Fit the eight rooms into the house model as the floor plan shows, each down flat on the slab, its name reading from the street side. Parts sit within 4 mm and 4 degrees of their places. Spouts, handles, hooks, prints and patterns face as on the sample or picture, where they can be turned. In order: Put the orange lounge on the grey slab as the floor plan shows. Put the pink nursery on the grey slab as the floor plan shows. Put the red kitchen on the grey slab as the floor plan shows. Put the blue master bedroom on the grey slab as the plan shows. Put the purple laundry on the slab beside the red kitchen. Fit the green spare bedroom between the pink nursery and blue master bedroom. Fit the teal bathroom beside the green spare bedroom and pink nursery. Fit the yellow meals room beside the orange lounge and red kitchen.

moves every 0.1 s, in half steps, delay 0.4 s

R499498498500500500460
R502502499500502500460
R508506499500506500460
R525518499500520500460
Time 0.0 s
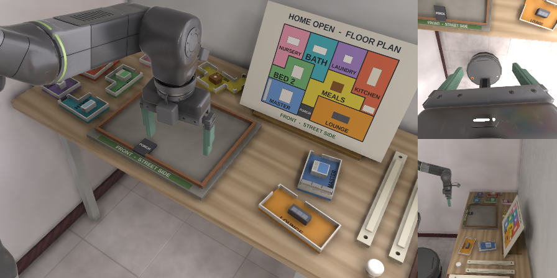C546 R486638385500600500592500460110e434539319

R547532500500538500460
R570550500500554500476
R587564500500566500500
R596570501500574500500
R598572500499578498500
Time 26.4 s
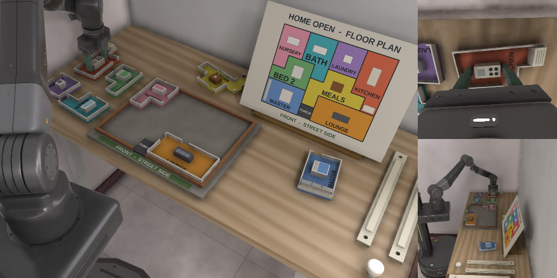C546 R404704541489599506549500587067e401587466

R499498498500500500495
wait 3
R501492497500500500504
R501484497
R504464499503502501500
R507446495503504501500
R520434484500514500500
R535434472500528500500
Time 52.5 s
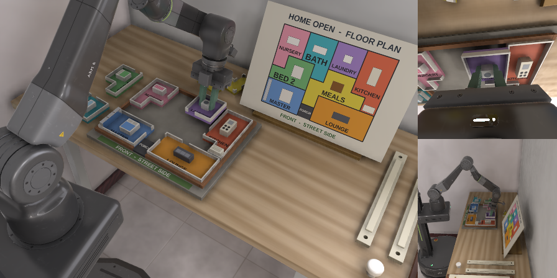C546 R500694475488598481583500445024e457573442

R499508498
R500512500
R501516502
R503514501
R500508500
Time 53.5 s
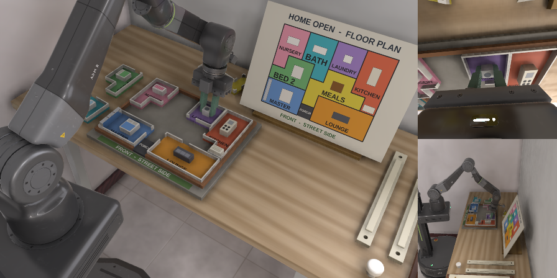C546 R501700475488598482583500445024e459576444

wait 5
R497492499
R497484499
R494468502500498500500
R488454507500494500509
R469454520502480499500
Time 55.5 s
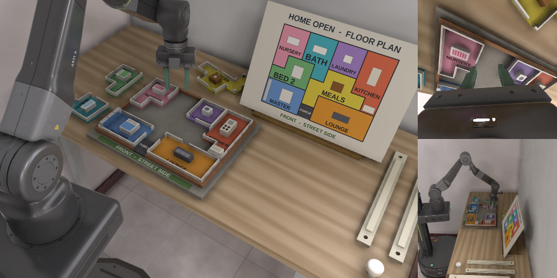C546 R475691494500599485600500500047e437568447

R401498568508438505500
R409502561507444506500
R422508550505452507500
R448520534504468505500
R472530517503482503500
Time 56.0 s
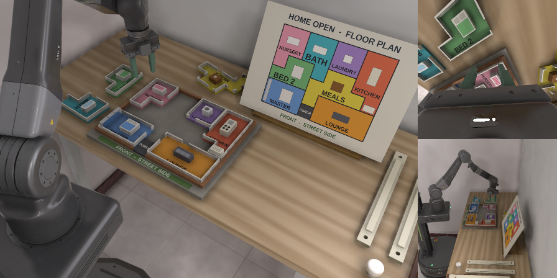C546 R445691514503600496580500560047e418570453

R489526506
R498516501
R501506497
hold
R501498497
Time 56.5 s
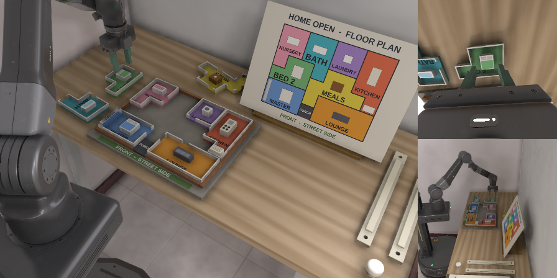C546 R430695524500600499557500582047e412574458

hold
hold
hold
R501498497
R503498497
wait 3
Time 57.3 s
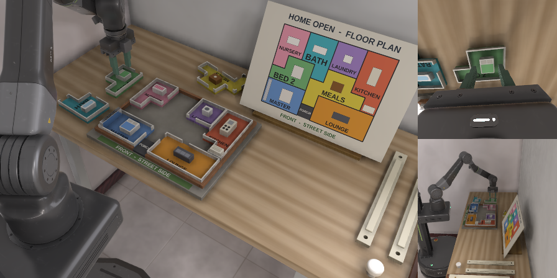C546 R430697524500600500557500582047e412575459

R499508498500498500500
R499516498
R499524498
R501526497
R501524497
R501516497502500499483
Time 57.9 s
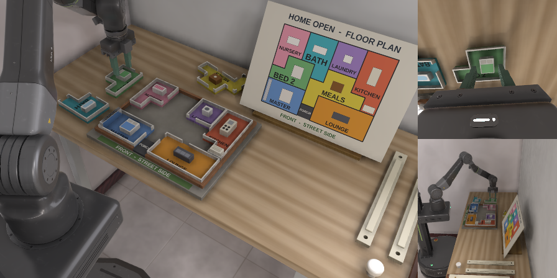C546 R430699524500600500556500583047e412576459

R499508498
hold
hold
hold
hold
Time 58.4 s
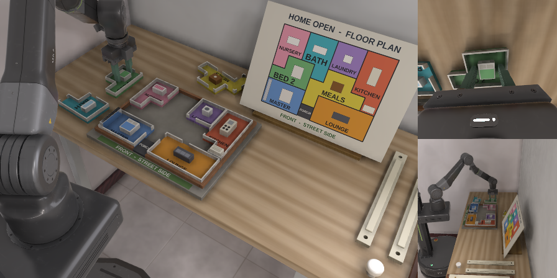C546 R430704524500600500556500583047e412579461

R501498497500500500495
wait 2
R501494497500500500504
R501486497
R501466497
R502446495500504500500
R510436481500516500500
R521438465500530500500
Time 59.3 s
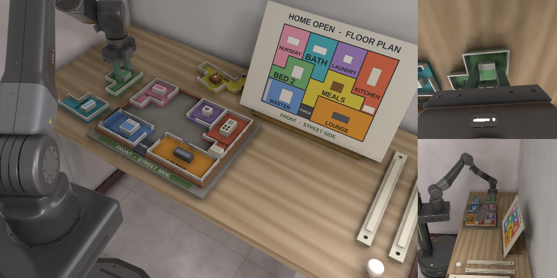C546 R430704524500600500556500583034e412579462

R532454443500548500500
R543472427500564500500
R551488418500574500500
R552494415500576500500
R553498412498578501500
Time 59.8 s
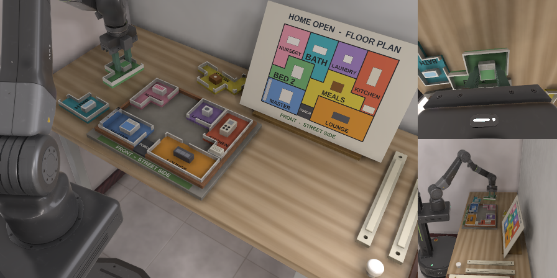C546 R433691519500600500568499573034e413571454

R552498410498578501500
R552498410500578500500
R551498413499578498500
R546500421499572498500
R539502432498562501500
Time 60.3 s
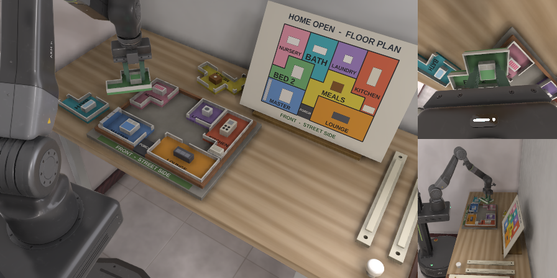C546 R448688495500600500600500506034e422559441

R529506451498542501500
R517512470500524500500
R506512487499512498500
R500510494
R499504498
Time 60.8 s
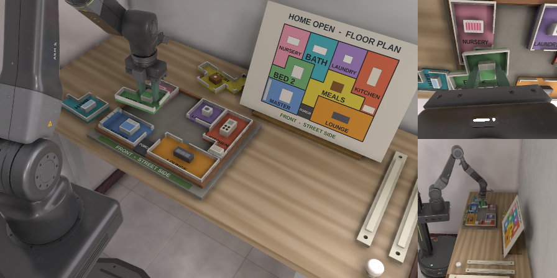C546 R459689477500600499586500449034e429555433

hold
hold
R500502500
R498508501503500501500
R498512501
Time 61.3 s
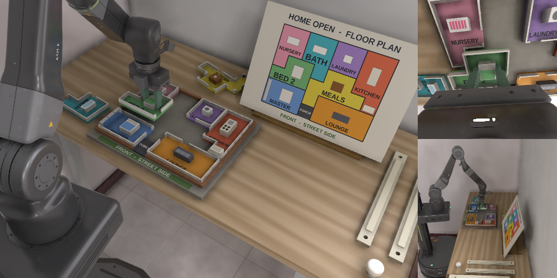C546 R460692475500600499583499445034e430556434

R499514498
R499514498
R499512498
R499510496
R499510496
R499508498
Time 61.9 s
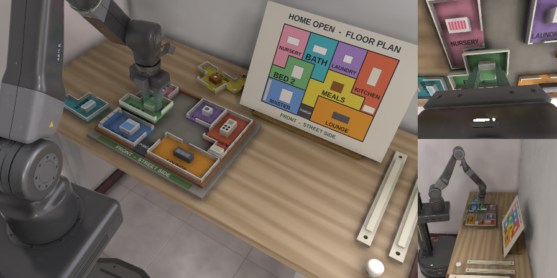C546 R460694475500600500583500445034e430557436

R499508498
R497512499
R496516499
R496514499
R497508499
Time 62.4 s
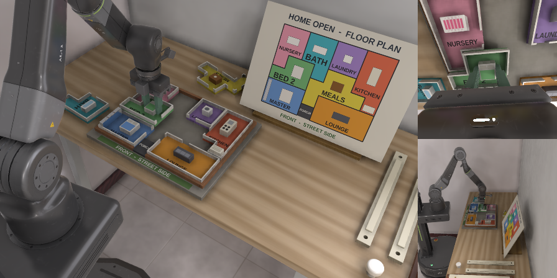C546 R460698475500600500583500445034e431559438

hold
hold
hold
hold
R499502498500498500514
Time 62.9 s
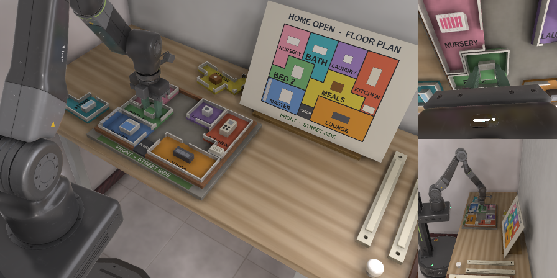C546 R459701475500600500583500445034e431561441

hold
hold
R499500498
hold
hold
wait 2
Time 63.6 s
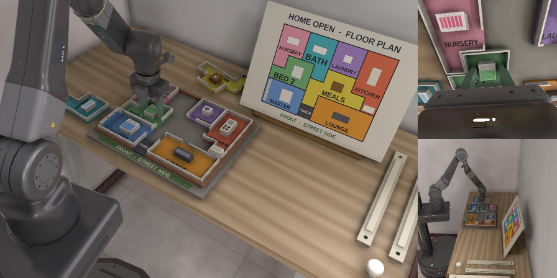C546 R459701475500600500584500445048e431561441

hold
R497498499
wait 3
R500494500
R500486500
R497472499
R491458499500502500487
R473456501
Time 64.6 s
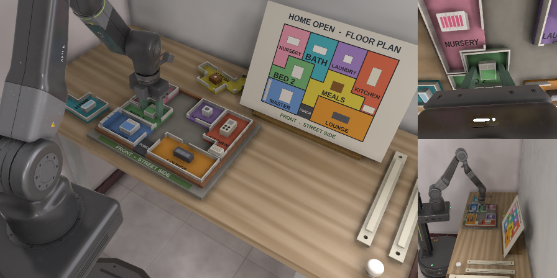C546 R459701475500600500584500446048e431561441

R451464507500502500500
R424478513500502500500
R404490518500504500500
R392496520500504500500
R390498519500504500500
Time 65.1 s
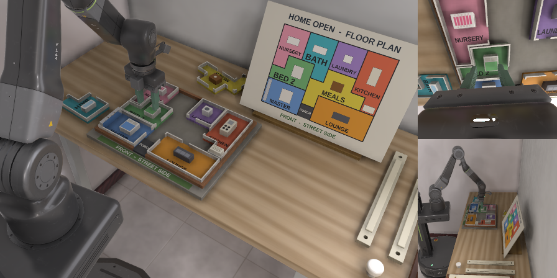C546 R454692476500600500583500445035e426555435

R389500517500504500500
R392500518501504502500
R406504515501504502500
R426510512
R451522507
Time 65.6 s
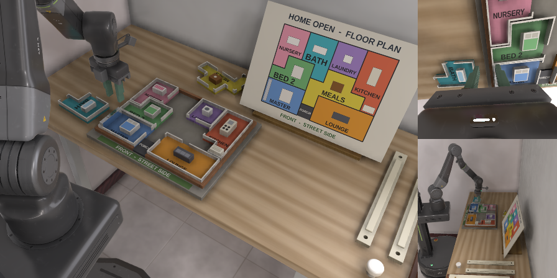C546 R426691481501600500581499441035e410554435

R474530503
R492526501
R500514500
R502506499
hold
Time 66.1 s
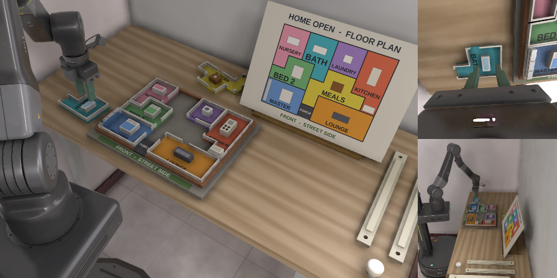C546 R409694484501600500580499440035e401556437

R501498497500502500500
hold
hold
hold
hold
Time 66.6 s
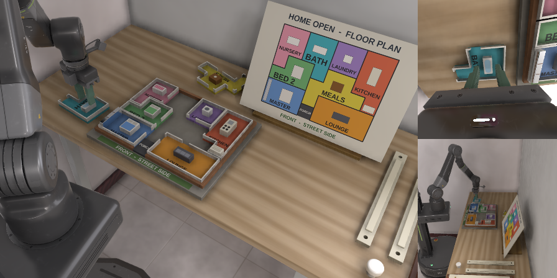C546 R408697485500600500580500440035e399558440

hold
R501500497
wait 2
R501498497
hold
R501502497
R501512497
R501520496
R499526498
R499524498
R499520498
R501512497502500499483
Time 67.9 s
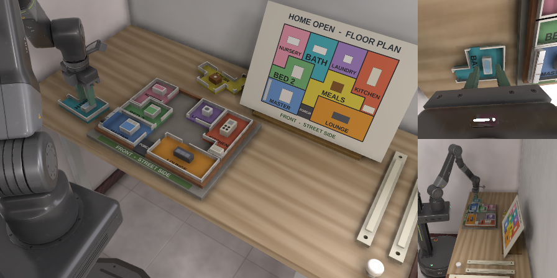C546 R409699484500600500580500439035e399559441

R501506497
hold
hold
hold
hold
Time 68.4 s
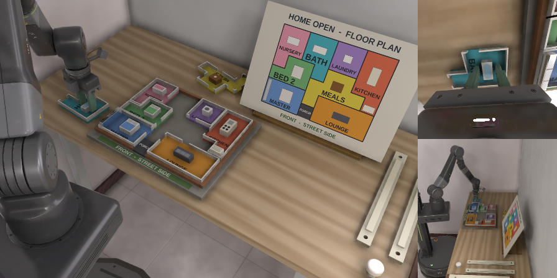C546 R409704484500600500580500439035e398562445

R502498499501500502495
hold
R499500498500500500500
hold
hold
R501494497500500500504
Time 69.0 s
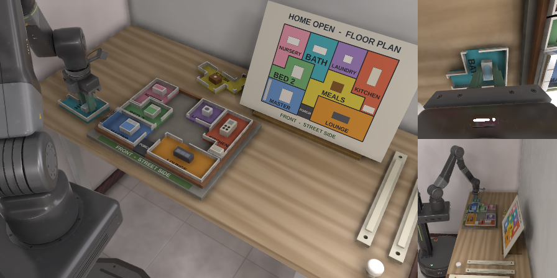C546 R409705484500600500580500439021e399562445

R501486497
R504468499501498502500
R506450498501496502500
R519438499500488500500
R538438499500476500500
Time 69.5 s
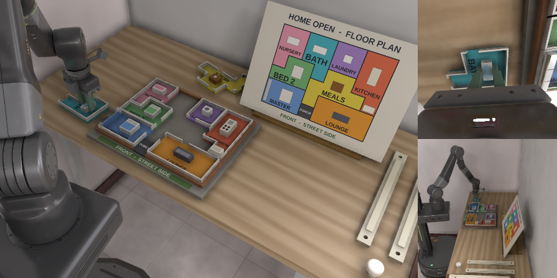C546 R409704484500600500580500439021e398562445

R566454501500458500500
R590472501500444500500
R605488502500434500500
R610494502500430500500
R611498502499428498500
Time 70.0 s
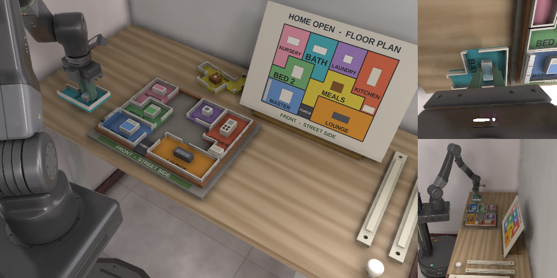C546 R413692484500600500585500447021e403555436

R611500502501428497500
R612500504502428499500
R612498504502428499500
R611498502501428497500
R607498501499428498500
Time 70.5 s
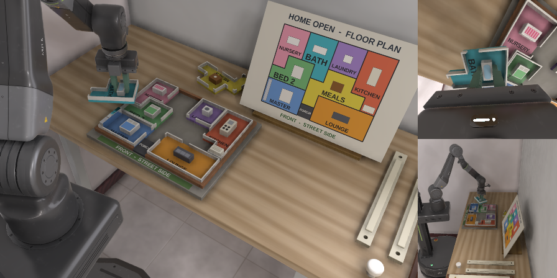C546 R439688486499600500600501503021e418555436

R594502502500436500500
R580506503500448500500
R553514500501464497500
R528522500501480497500
R510520498500492500500
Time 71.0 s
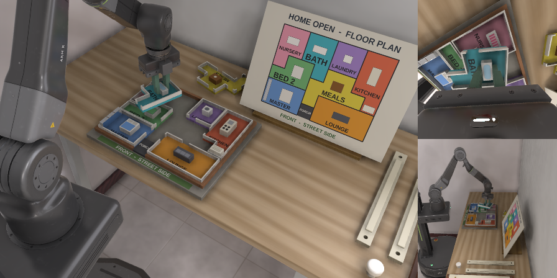C546 R469689487499600500577500564021e434559438

R502512499
hold
R497500499
hold
hold
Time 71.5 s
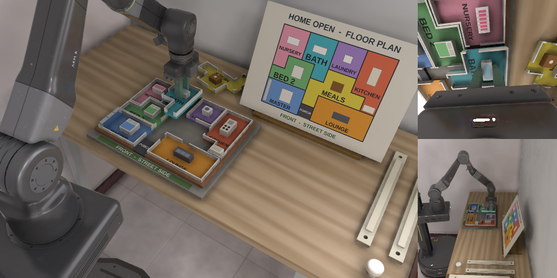C546 R482693487499600500556500583021e442565441

hold
hold
R497500499
hold
R497498499
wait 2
R500502500502498499500
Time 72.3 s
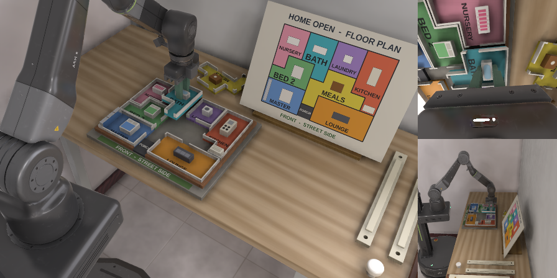C546 R482694487499600500556500583021e442565442

R498506501501498497500
R497508499
R497510499
R497510497
R497510497
R497508497
R497508499
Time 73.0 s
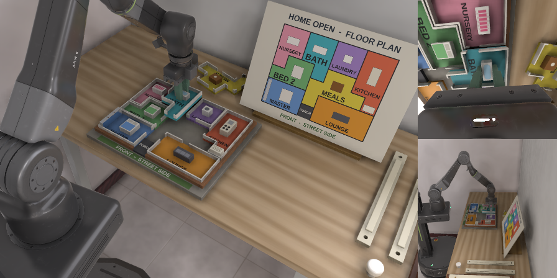C546 R481695488500600501555499584021e442565442

R500512500
R501516502
R501514502
R498508501
R498504501
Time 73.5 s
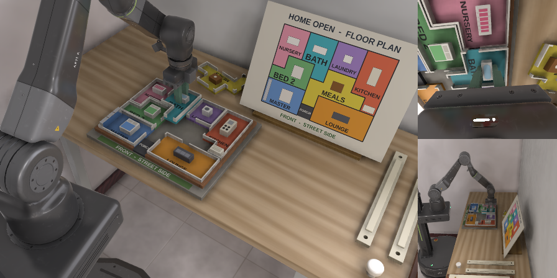C546 R481698487500600501555499584021e442567444

hold
hold
R499500498500500500514
hold
hold
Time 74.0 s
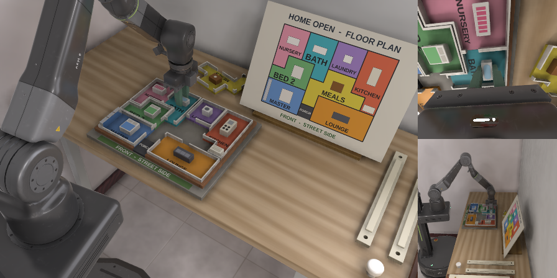C546 R481701488500600501555499583021e443569445

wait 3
R498494501
R498486501
R500472500500498500500
R503458503500494500514
R514456514500480500500
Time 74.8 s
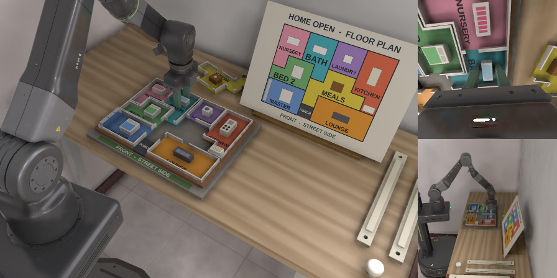C546 R481701488500600501555499583035e443569445

R526462529500464500500
R539478548500444500500
R547490559500428500500
R555498567500418500500
R558498570500414500500
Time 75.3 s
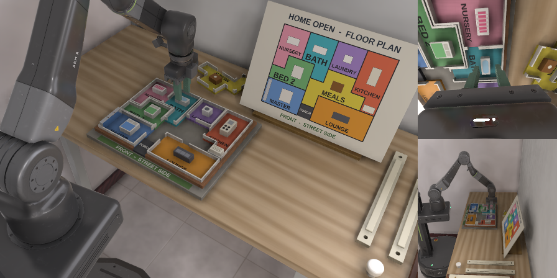C546 R482694490500600501549499587035e442566442

R558498570500414500500
R556500567502418499500
R549504559502428499500
R538510546502442499500
R524522530500462500500
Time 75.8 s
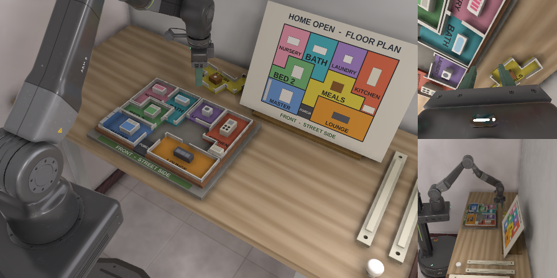C546 R495691506500600500487500599049e448575449

R512528515500480500500
R504524505
R500514500
hold
hold
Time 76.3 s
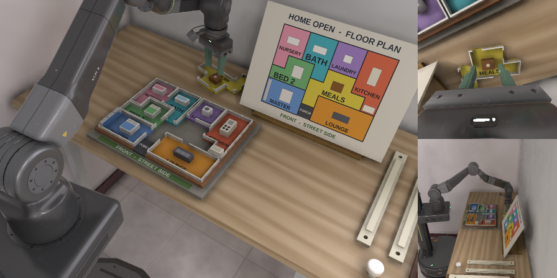C546 R507693520499600500434500575049e455590457

hold
R497508499
R497516497501500497500
R497524497
R499526498
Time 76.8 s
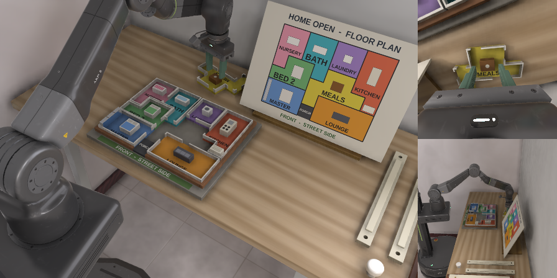C546 R507697521500600500432500573049e456593459

R499524498
R500516500500500500483
R500508500
hold
hold
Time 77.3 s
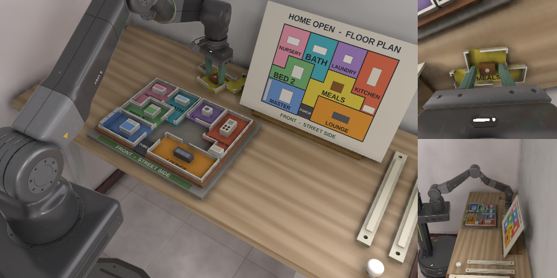C546 R507703520501600500432500573049e456595460

hold
R497498499
hold
R497498499500500500495
R499498498
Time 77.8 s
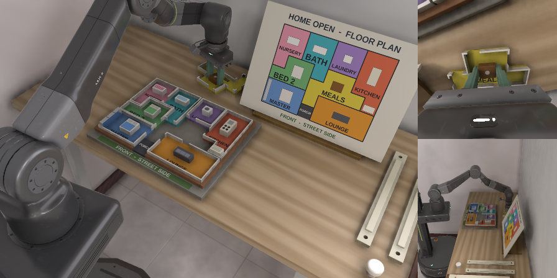C546 R507705521501600500432500573035e456596460

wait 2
R499494498500500500504
R499486498
R497466499
R496448499500504500500
R485438501500514500500
R475440501500528500500
R456452497500544500500
R443470489500560500500
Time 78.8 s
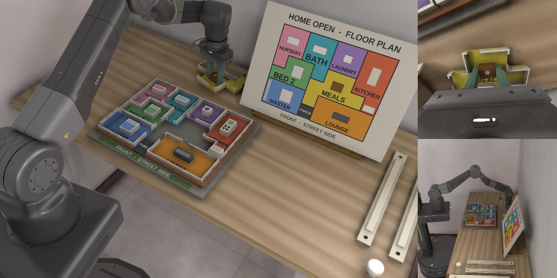C546 R507702521500600500432500573035e456595460

R438486476500570500500
R443496461500574500500
R451498448500576500500
R463498439500578500500
R473498433500578500500
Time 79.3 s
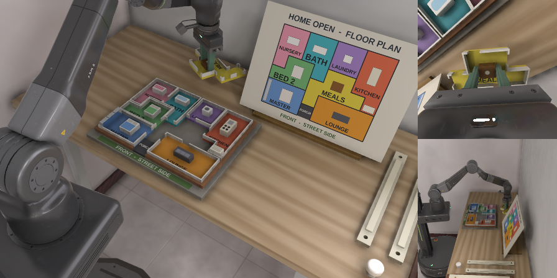C546 R499689520500600500458500591035e450584456

R479498431498576501500
R485498429498576501500
R490498427500578500500
R495498427500578500500
R495498427500576500500
